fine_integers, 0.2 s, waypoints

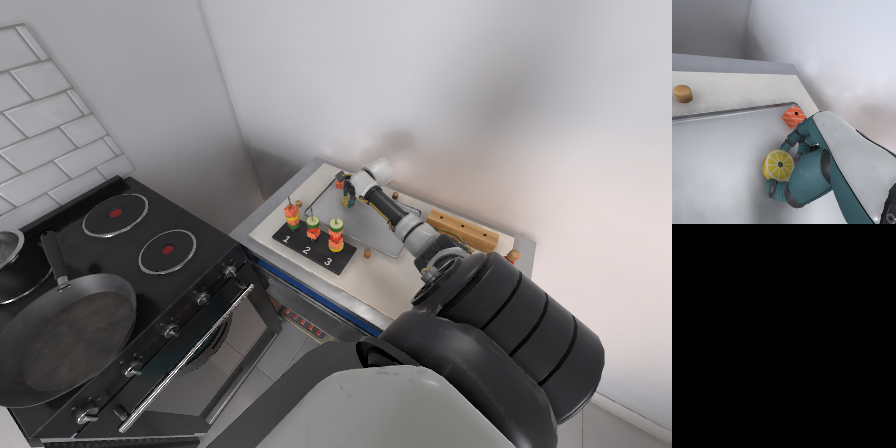R 496 -527 42, 10 18 -98, 87 -49 0, 25, tips 15 18 124, 15 72 125, 6 44 73, -10 40 64, -21 39 58. Base. Head -43 50. Camera 48 -58 688, 47 -43 -77, -68 -73 0
49640,-52746,4204,-26138,-15241,-2707,2520,1497,1753,12440,1517,7168,12512,607,4377,7253,-976,3998,6427,-2126,3901,5812,0,0,0,-7453,8799

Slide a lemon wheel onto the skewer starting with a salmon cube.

48879,-51019,8092,-26587,-14579,-2625,951,1510,2504,12359,1536,6503,12478,607,4377,6953,-976,3997,6127,-2013,3896,5616,2,3,2,-7450,8798
